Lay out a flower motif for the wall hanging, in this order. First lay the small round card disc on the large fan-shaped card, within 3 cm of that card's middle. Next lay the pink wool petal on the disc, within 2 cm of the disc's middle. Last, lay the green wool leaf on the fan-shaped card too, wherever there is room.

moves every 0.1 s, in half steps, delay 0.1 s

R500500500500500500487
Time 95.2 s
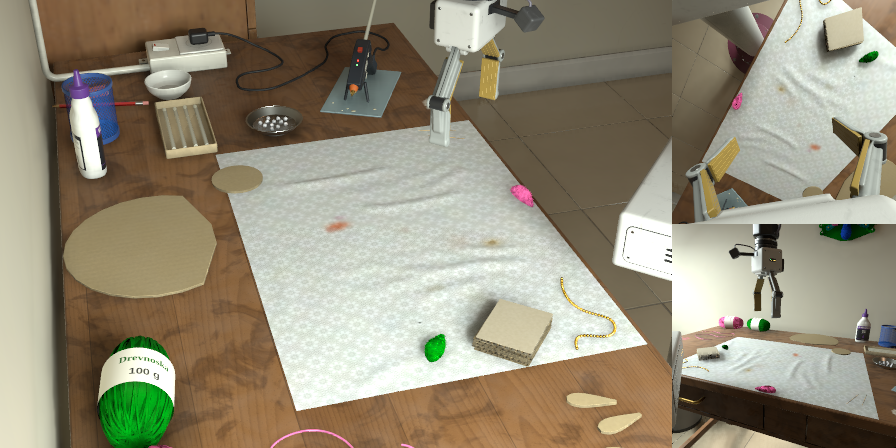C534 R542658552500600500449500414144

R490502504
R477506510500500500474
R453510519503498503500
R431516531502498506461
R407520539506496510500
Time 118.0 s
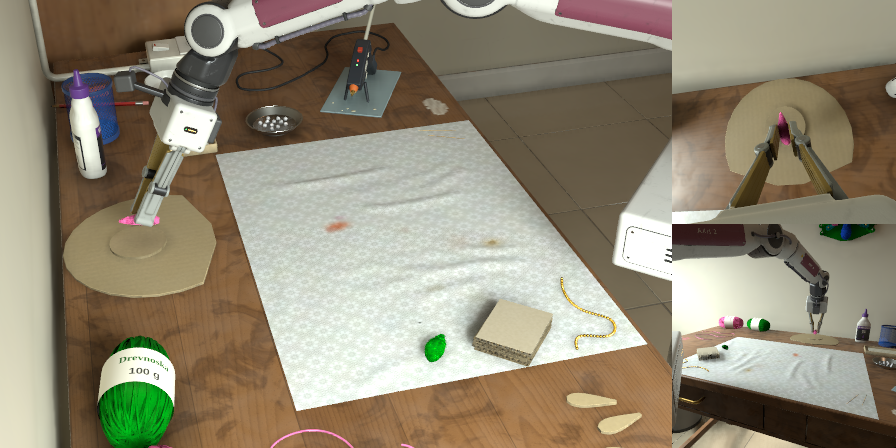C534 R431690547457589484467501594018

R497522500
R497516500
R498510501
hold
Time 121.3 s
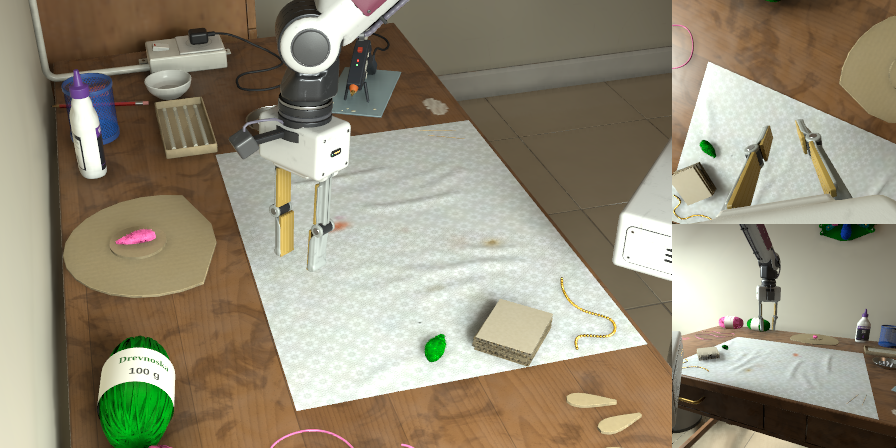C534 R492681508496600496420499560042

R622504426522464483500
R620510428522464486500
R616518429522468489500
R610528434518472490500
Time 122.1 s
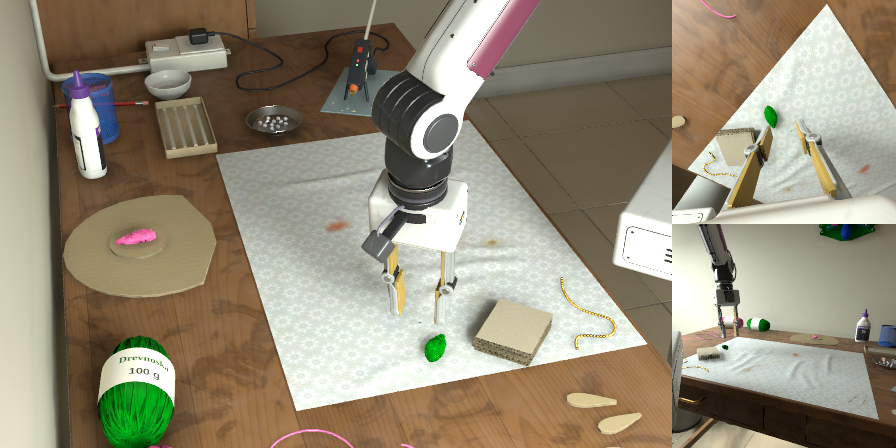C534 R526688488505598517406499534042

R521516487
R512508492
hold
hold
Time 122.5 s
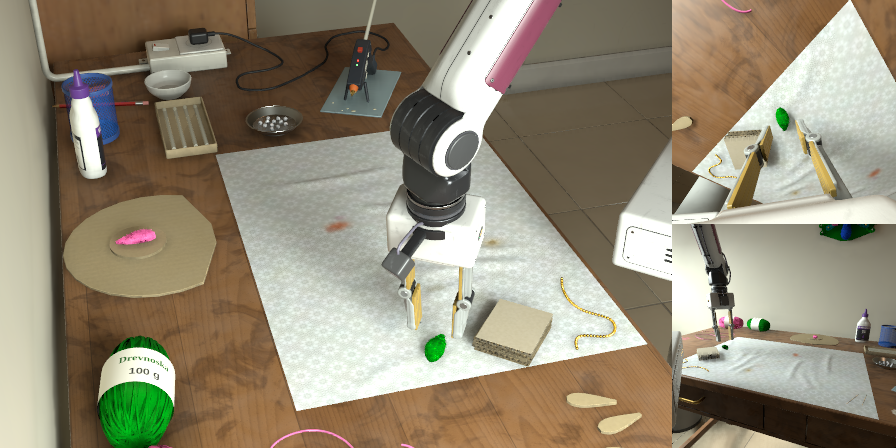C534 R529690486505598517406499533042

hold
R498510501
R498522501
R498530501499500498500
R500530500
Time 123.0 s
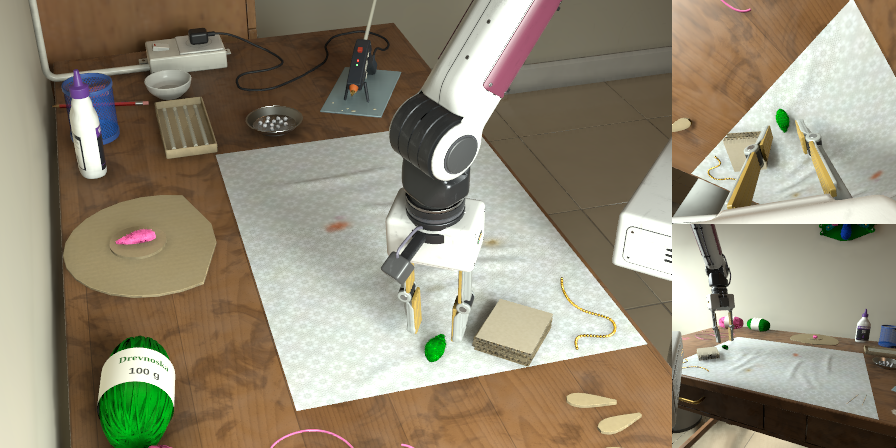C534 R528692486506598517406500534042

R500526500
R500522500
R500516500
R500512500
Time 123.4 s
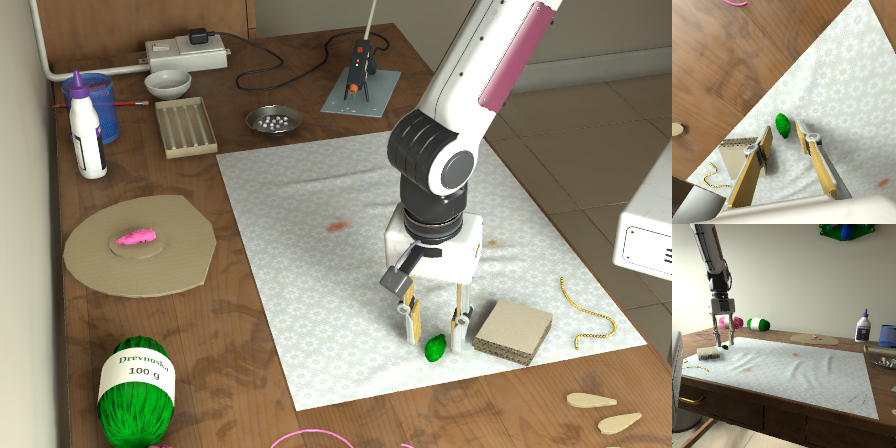C534 R528696486506598516406500534042

hold
hold
hold
R500500500500500500474
hold
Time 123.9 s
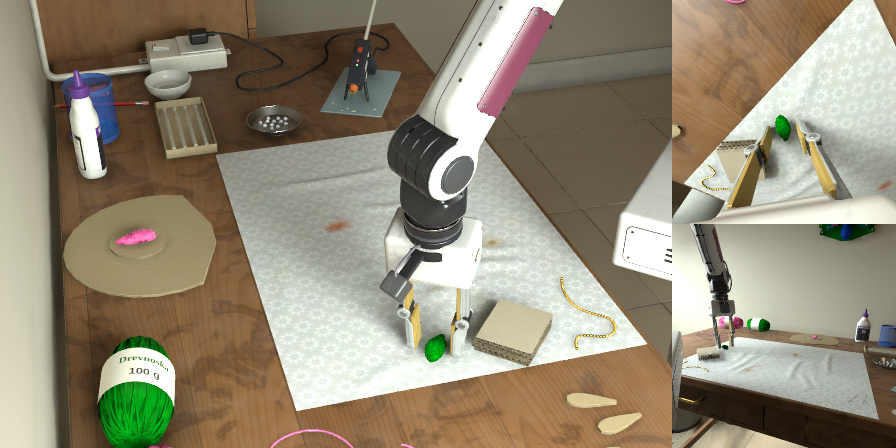C534 R528697486506599516406500534042

hold
hold
hold
hold
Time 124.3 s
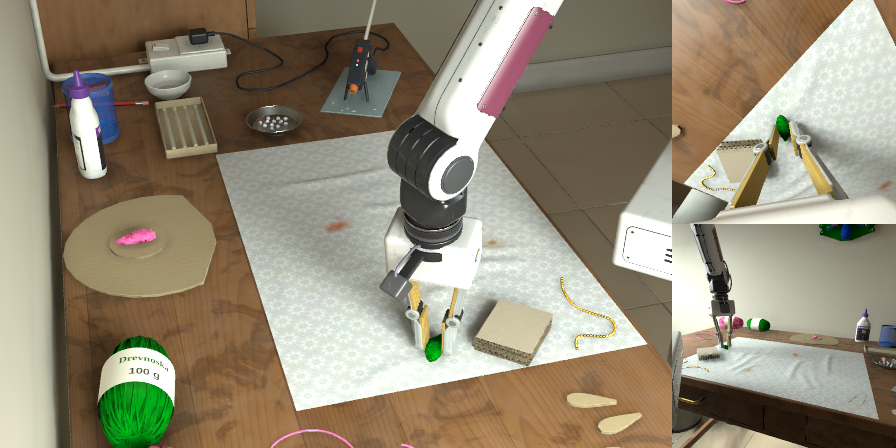C534 R528697486506599516406500534019

R500498500
R500490500
R500480500
R500466500
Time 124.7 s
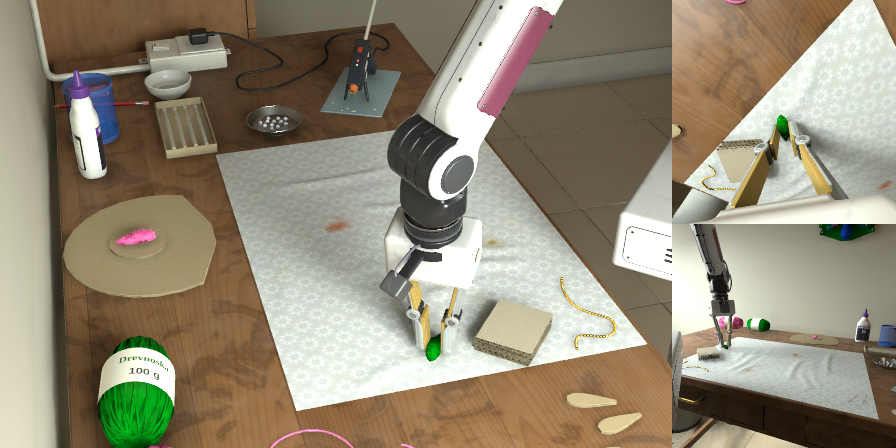C534 R528696486506599516406500534018

R500458500
R500456500
R500462500
R499476498
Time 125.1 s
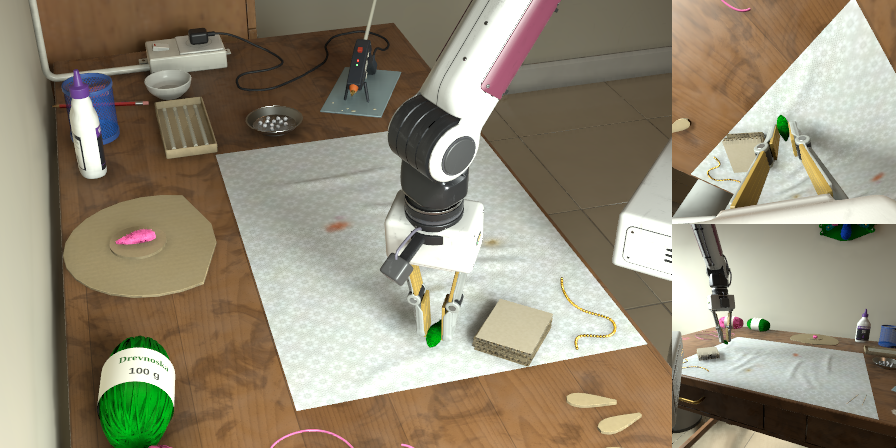C534 R528690486506599516406500533018

hold
hold
hold
hold
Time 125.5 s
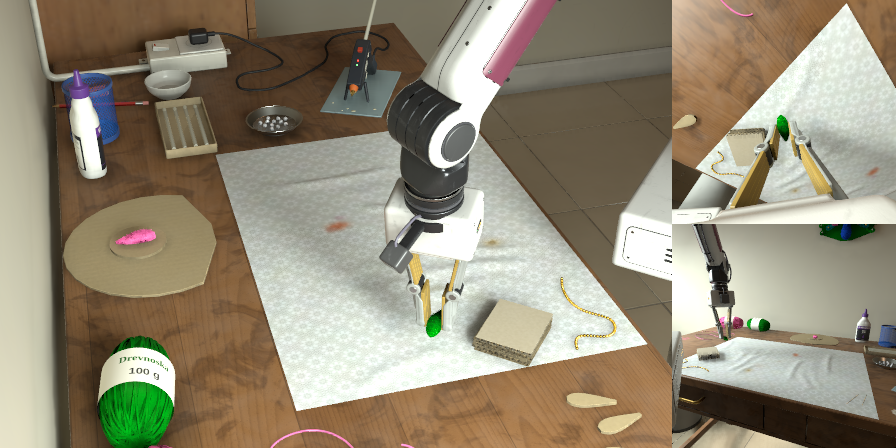C534 R528688486506599516406500534018

R488498508
R472496514502496499500
R450494525502490499500
R434494534502480499500
R423494540503470500500
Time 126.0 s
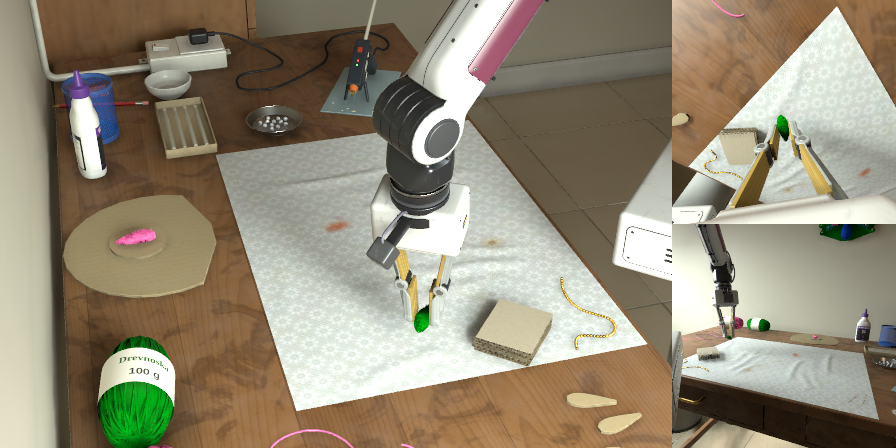C534 R522687489506598517404501529018

R421494540503462500500
R421492540506456500500
R421494540506452500500
R421496540506452500500
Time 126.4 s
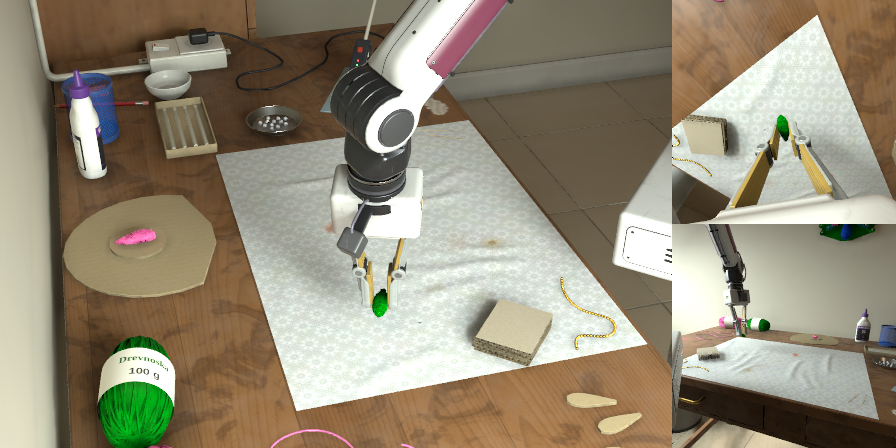C534 R509686496502598520400501506018

R419496538504452502500
R419498538504452502500
R421498540504452502500
R422500538504452502500
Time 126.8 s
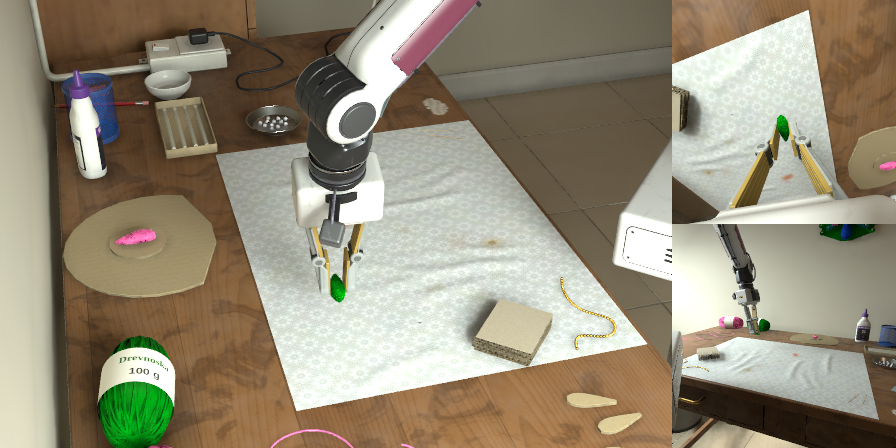C534 R496685502496598522402501479018

R421498540505452503500
R421500537505452503500
R419500538504452505500
R421500537503452503500
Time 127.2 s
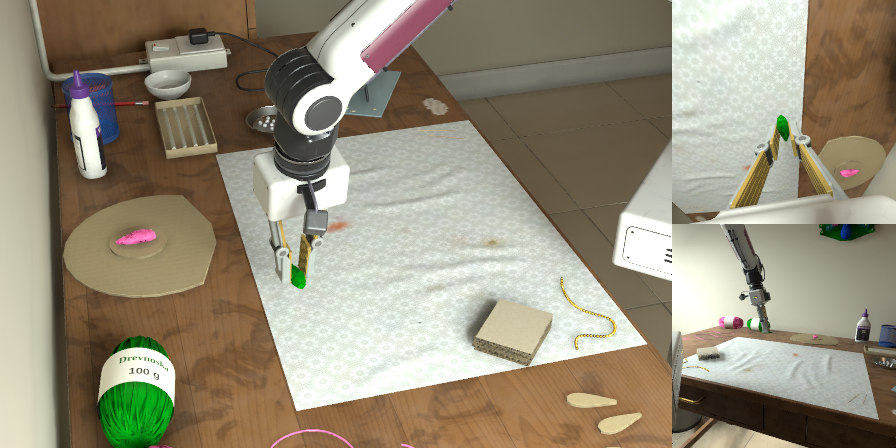C534 R482685508489597522412501453018

R421500540503452503500
R421498540504452505500
R421500540504452505500
R421498537504452505500
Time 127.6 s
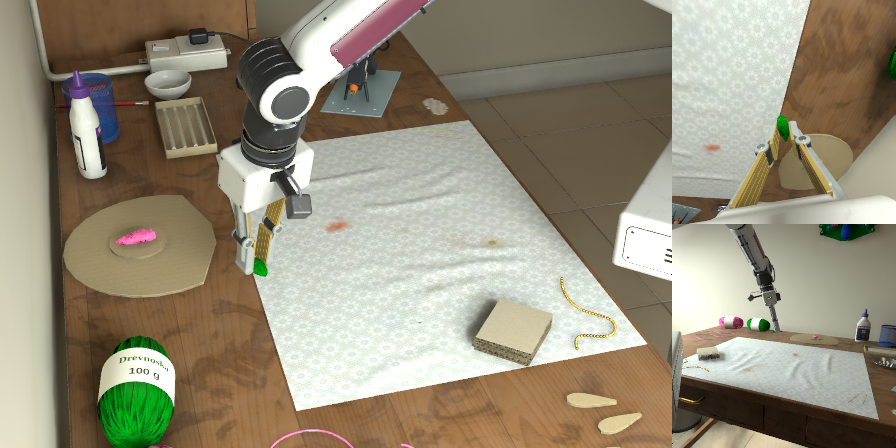C534 R469685515482596520428501431018

R421502537504452505500
R419502538502452506500
R418508540501452504500
R416518541501458504500
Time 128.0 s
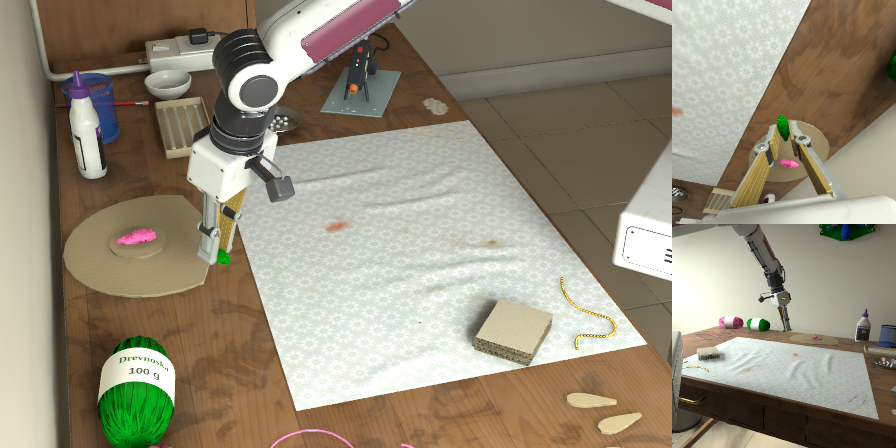C534 R456685521475596515449501414018

R419530538501464504500
R437540531
R457542521500488503500
R478540508
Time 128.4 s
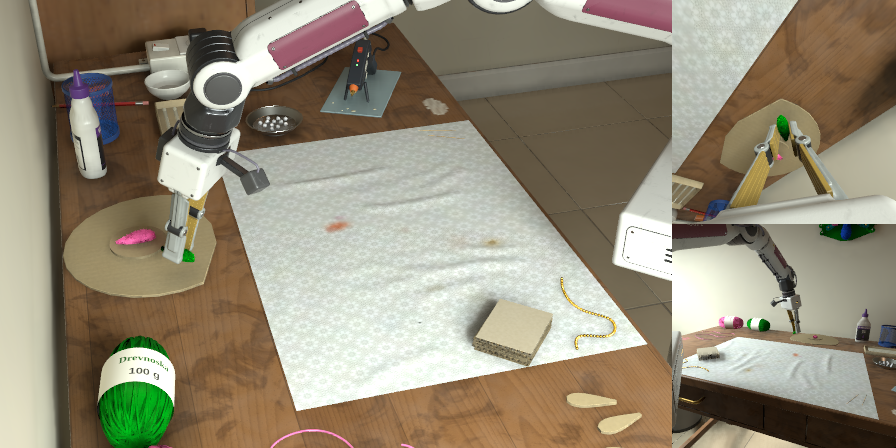C534 R445691527472595511464500407018

R491532505
R496524501
R498518501
hold
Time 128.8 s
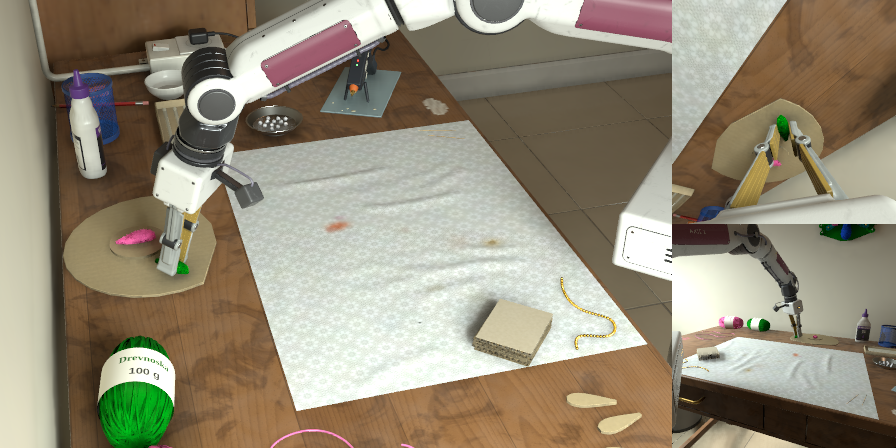C534 R444696527471595511464500407018

hold
hold
R502504499
R502506499500500500517
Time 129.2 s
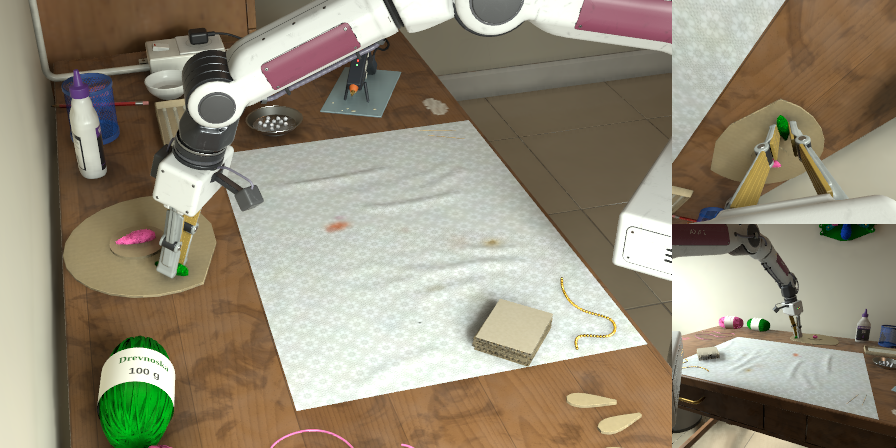C534 R444696527471595511464500407018

hold
hold
hold
hold
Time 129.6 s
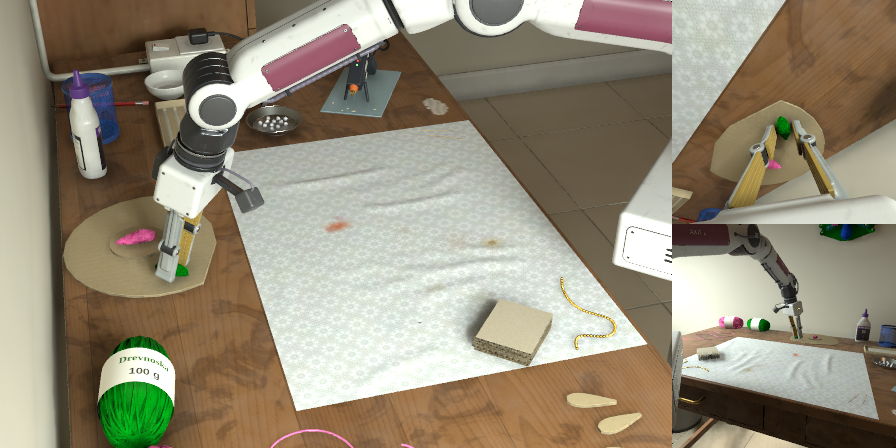C534 R444697527471595511464500407035

hold
R500498500
R500484500
R501466502
R508442501
R523426502500500500529
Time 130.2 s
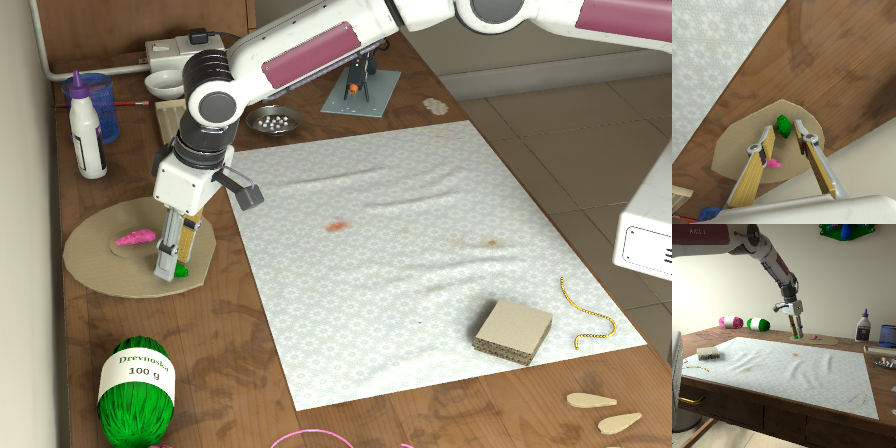C534 R444694527471595511464500407035

R544416502
R564414503500500500540
R572426504502500499540
R569440504502500499529
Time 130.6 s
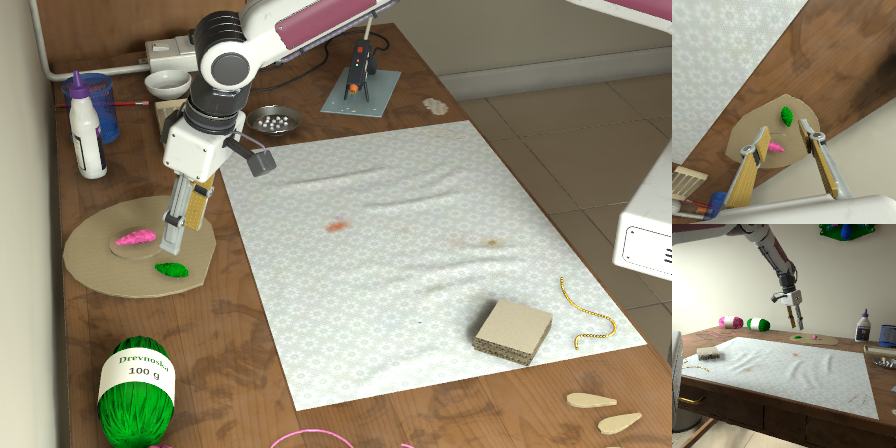C534 R451680528471595511464500407077

R558460503
R544470502
R527484501
hold
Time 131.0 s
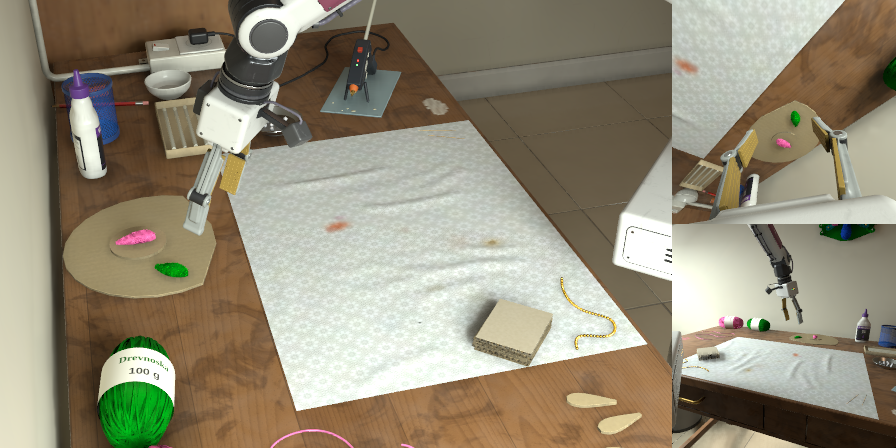C534 R460673528471595512465501406092

hold
hold
hold
R500500500
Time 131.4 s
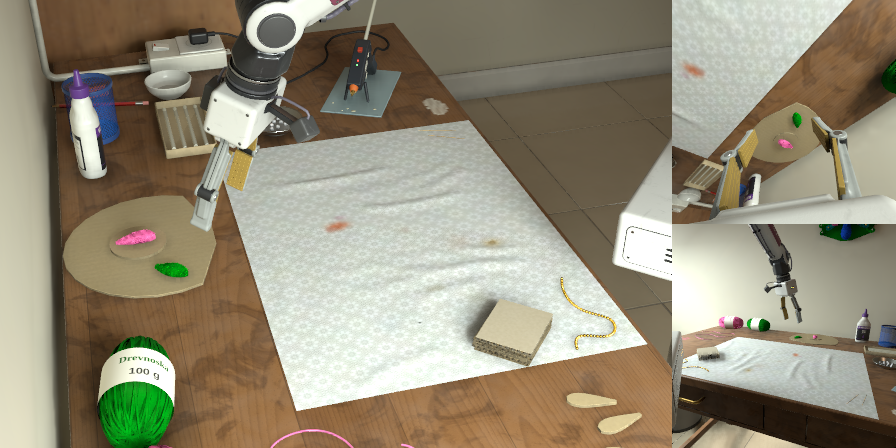C534 R461673528471595512464501407092

hold
hold
hold
hold
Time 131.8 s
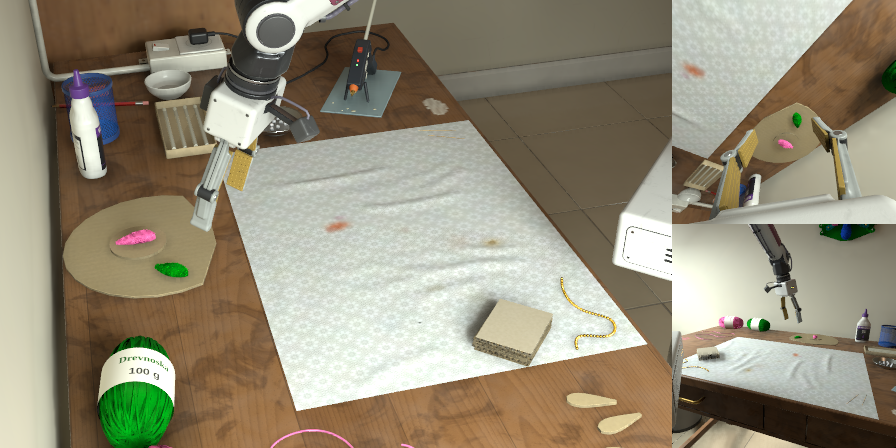C534 R461673528471595512464501407092

hold
hold
hold
hold
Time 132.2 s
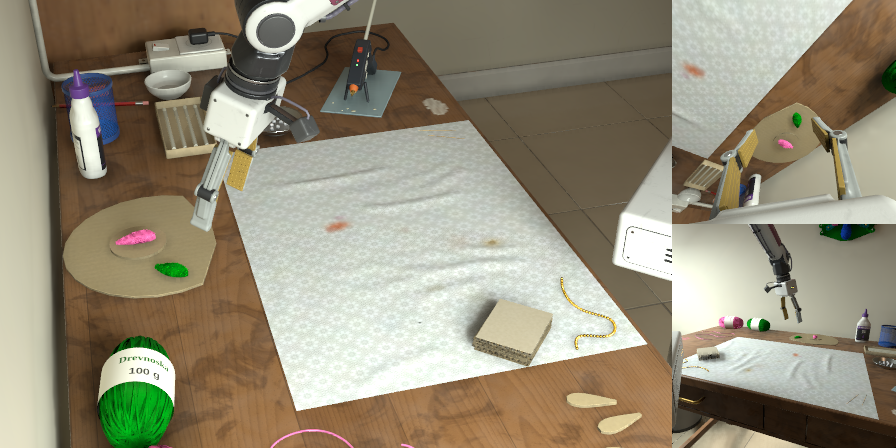C534 R461673528471595512464501407092

done
